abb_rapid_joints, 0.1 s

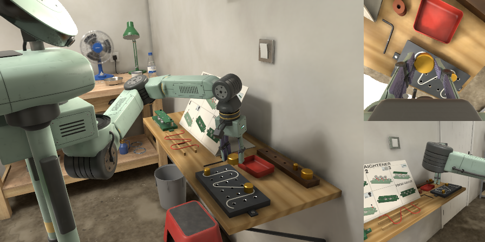R joints -43 105 76 117 79 95 90, 652 -123 88, 15 3 -99, 23 -97 0, 43. Torso joints 569. Base. Camera 32 -711 536, 54 76 -35, 80 -60 -6
MoveAbsJ [-42.9,105.0,76.4,117.1,79.0,94.6,90.3], vmax, fine, tool0;
g_MoveTo 43.1;
Set_torso [569.5];
Set_base [0.0,0.0,0.0];

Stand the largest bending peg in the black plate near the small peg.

MoveAbsJ [-43.9,103.7,77.9,120.0,80.2,93.4,88.9], vmax, fine, tool0;
g_MoveTo 32.5;
Set_base [0.0,0.2,0.0];
